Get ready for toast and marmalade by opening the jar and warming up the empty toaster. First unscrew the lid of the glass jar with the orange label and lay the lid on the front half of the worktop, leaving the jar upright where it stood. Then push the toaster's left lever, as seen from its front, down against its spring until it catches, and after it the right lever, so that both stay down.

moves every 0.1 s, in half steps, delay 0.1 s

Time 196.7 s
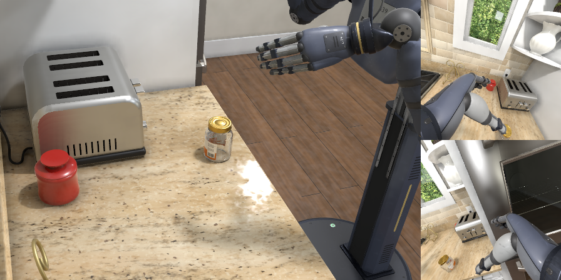C536 R529637648481555418402487514096t515488623i521606624m504606625r487607622l472604602e592687701 L543625498449556565582510556096t515512623i521394624m504394625r487393622l472396602e629669462

hold
R505506496497496499500 L497504503498506501500
R511518489497492497500 L493510509493514505500
R513532480494488496500 L489516515490522506500
R516542470491484495500 L487522520486528508500
R515550462491478493500 L482528525483536511500
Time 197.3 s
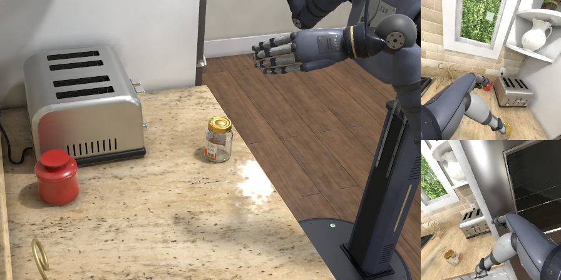C536 R531642645488552416401490508096t515488623i521606624m504606625r487607622l472604602e594691698 L541628501455558568588516545096t515512623i521394624m504394625r487393622l472396602e628670463

R513556452488474492500 L478532531480544515500
R506560441487472490500 L477536533476548516500
R500564431487470490500 L475536534476550516500
R493564425488472492500 L475538534476550514500
R486560424489478494500 L476538536476548514500
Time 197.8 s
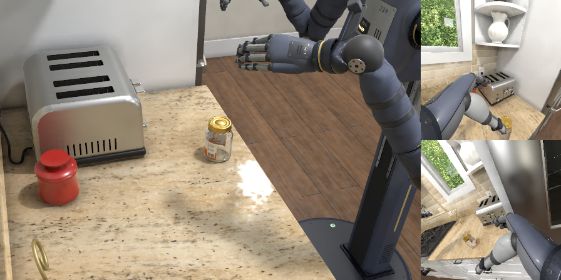C536 R534657629514542410401497483096t515488623i521606624m504606625r487607622l472604602e600701688 L536637509477567570595532501096t515512623i521394624m504394625r487393622l472396602e622675467

R483556421494488496500 L476536536476548516500
R480554419 L477536535476550516500
R479552420 L477538535476550516500
R477550421e495522450 L477538535476550516500
R474550420e491522445 L478538537474550515500
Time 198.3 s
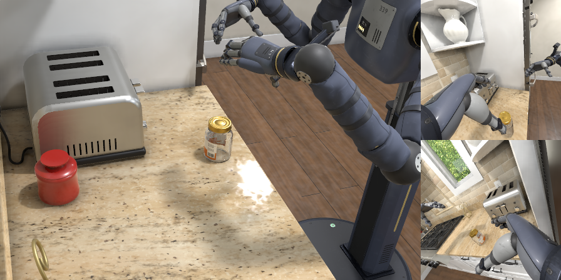C536 R530672608523538410403499475096t515488623i521606624m504606625r487607622l472604602e601707677 L531648518497580560578540452096t515512623i521394624m504394625r487393622l472396602e608675473

R470548420e487520447 L478540537474550515500
R468548420e485516448 L477540535476548516500
R469548422e487514447 L479540534476548516500
R469550422e486512445 L482540535476550516500
R469550422500500500500e483510453 L482540535476550514500
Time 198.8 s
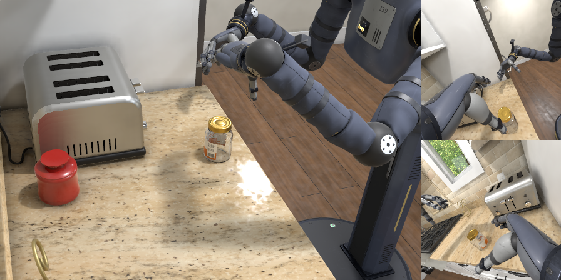C536 R522685586523538410403499475096t515488623i521606624m504606625r487607622l472604602e597712663 L525659527508592539541533415096t515512623i521394624m504394625r487393622l472396602e593670481

R470550426e477502475 L481542533476550514500e456468529
R472550431e478500479 L481542533476550516500e463462519
R475546439e477498486 L484542530476546516500e467458515
R480540445500502500500e475496491 L487540527478544515500e471462518
R482538455e480498489 L489536522481540512500e474466517
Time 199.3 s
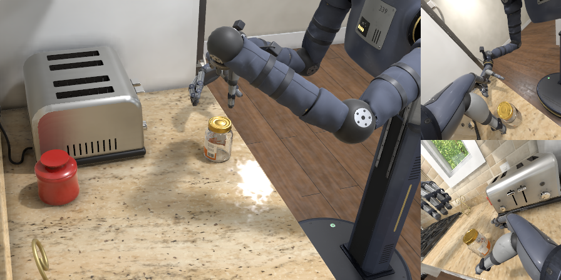C536 R515698567524538410403499474096t515488623i521606624m504606625r487607622l472604602e592713655 L520671535507599514495514401096t515512623i521394624m504394625r487393622l472396602e582661488

R485534463e484498487 L490530519485534510500e479474517
R487528468502500499500e480494499 L491524515487526510500e484480513
R492522475e482494503 L494520513490520508500e490480506
R497514486 L497512508493512505500e494484502
R498506494 Le497492499
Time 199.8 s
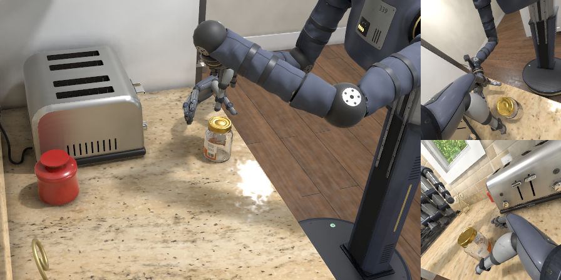C536 R512706558524538411403500474096t515488623i521606624m504606625r487607622l472604602e586711653 L518678539500600501468501405096t515512623i521394624m504394625r487393622l472396602e577653492

hold
hold
hold
hold
R503504490 L500512500t500499500i500501500r500502500l500501501
R506510478499500498500t500503501i500497501m500497500r500497500l500498501 L502526499t500492502i500504501m500502500r500506500l500504502
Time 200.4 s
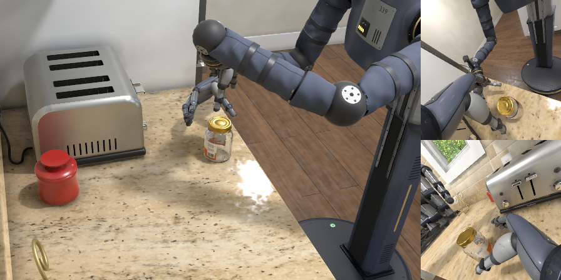C536 R512706558524538411403500474096t515488623i521606624m504606625r487607622l472604602e586712653 L518678539500600500467500405096t515512623i521394624m504394625r487393622l472396602e576652492

R510518461t500511503i500494502e495498493 L500546500t500497501i500502501m500503500r500503500l500502501
R514522449t500503501i500497501m500497500r500497500e492496490 L499558498t500492501i500508501m500509500r500508500l500505503
R515522446t500507501i500495501m500497500r500497500l500498501e491498484 L500562500t500495500m500512500r500505500l500505503
R513516447t500517502i500490502m500494500r500495500l500497502e489500483 L500556500m500511500r500505500
R513510452t500501499i500499499m500496500r500496500l500499501e484498487 L500546500t500497500i500503500m500505500r500505500
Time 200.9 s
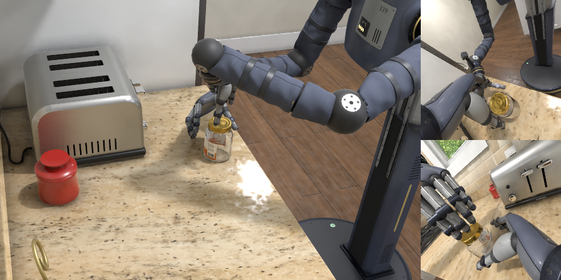C536 R515710547524537411403501474093t515494625i521600626m504603625r488603622l472602603e585711650 L518690539500600500467500405085t515503625i521403626m504402625r488402622l472401605e578658492

R511506459m500497500e485496491 L501534502t500496500i500504500m500503500r500505500l500504501
R508504471t500493499i500510498r500497500l500497502e489496494 L501524502t500496500r500505500
R506502483t500507501i500504499m500496500r500499500l500498501e492496497 L500514500t500496500i500501500r500502500
R503500492498500501500t501518501i500498500m500494500e496498500 L500508500t500485501i500507501m500505500
R501500497t501523500i500492501m500493500r500501500e498500501 Lt499500500i500501500m499500500
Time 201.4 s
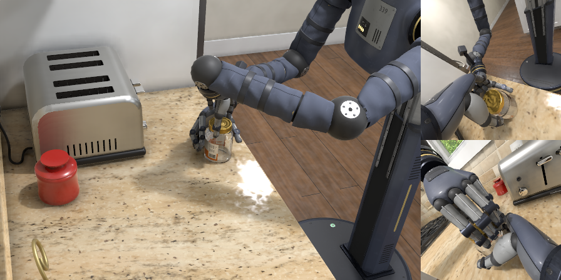C536 R517712538524538411403501474084t515498625i521597627m504598625r488598622l472598605e581711647 L518699539500600500467500405075t515498625i521408626m504409625r488408622l473410609e579662493

Rt500491499i500504498m500503500 Lt500493500i500504500m500502500
Rt499491499i500510497m500497500r500496500l501499501 L500498500t500502499i500499499m500504500r500504500l500503500
Rm500495500r500495500l501498501 Li500502499r500505500l500504500
Rt500495499m500495500r500495500l501497501 Lt500498500i500503500m500505500r500505500l500502500
Rm500495500r500495500l500495502 Lt500496500i500505500m500505500r500505500l499499499
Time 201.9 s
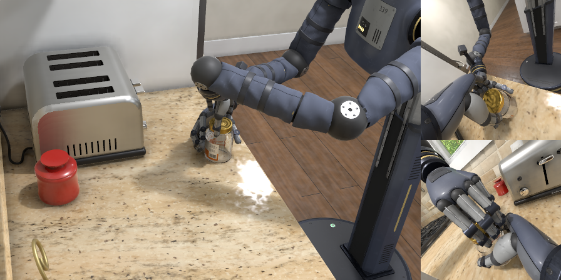C536 R517712537524537410403500474081t515499625i521599626m504591625r488595622l472597606e581711647 L518699539500600500467500405064t515492625i521411625m504414625r488411622l473415610e579662493

Rm500495500r500495500l500497501 Li500505500m500505500r500505500l499497498
Rr500495500l500496502 Lt500497500i500504500m500505500r500505500l499497498
Rm500495500r500495500l500490502 Lt500502500i500505500m500499500r500505500l499492498
Rt500501500i500503499m500499500r500501500l500495502 Li500505500m500499500r500505500
Rt501519501i500494501m500495499r500502500l500501500 Lt500491499i500504500m500503499r500505500
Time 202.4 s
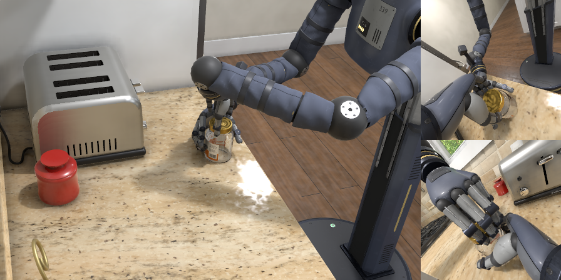C536 R517712537524537410403500474082t515496624i521600626m504585625r488588622l473590609e581711647 L518699539500600500467500405057t515490625i521417625m504418626r488418622l473417611e579662493

Rt502538499i500484503m500491498 Lt501472495i500513498m500509498r500503500l500498499
Rt503549493i500478502m500487497 Lt503456488i499522496m500513497l500501500
Rm500486498 Lt504455486i499525495m501514497l500502501
Rt503542491i500481501m500484497r500497500l500498500 Lt504455485i499528494m501517497r500502500l500503501
Ri500481501 Lr500503500
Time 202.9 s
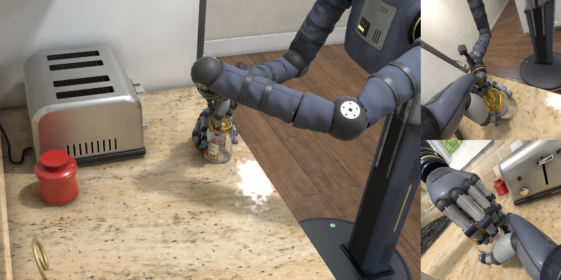C536 R517712537524537410403500474065t515508625i521592628m504584625r488590622l473591609e581711647 L518699538500600500468500405052t516486624i521419625m504418625r488423622l473412609e579662493

Ri499481501m500484497 Ll500501500
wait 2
Lm501518496l500501500
Rt502532495i500487501m500488498
Rt500511500i500496501m500496500
Rt500499500i500501500m500501500r500501500l500501500
Rt500498500i500502500m500502500r500503500l500502500
Rt500498501m500503500r500504500l501501500
